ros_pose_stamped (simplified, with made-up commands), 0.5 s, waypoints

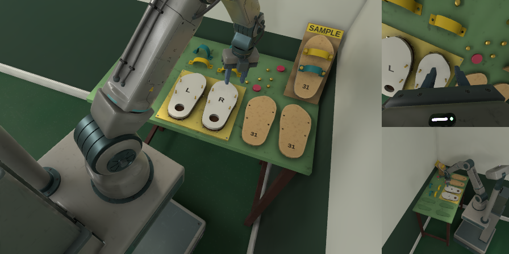R 554 -81 64, -1 0 -100, 66 -75 -1, 45. Base. Camera -94 -294 700, 50 29 -82, 55 -84 3
pose: {position: {x: 0.5538, y: -0.0810, z: 0.0644}, orientation: {x: -0.936, y: -0.352, z: 0.005, w: 0.004}}
gripper: {position: 0.0453}
base: {forward: 0.0000, left: 0.0000, turn_left: 0.000}

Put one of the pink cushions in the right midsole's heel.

pose: {position: {x: 0.6227, y: -0.1492, z: 0.0395}, orientation: {x: -0.878, y: -0.479, z: 0.002, w: 0.002}}
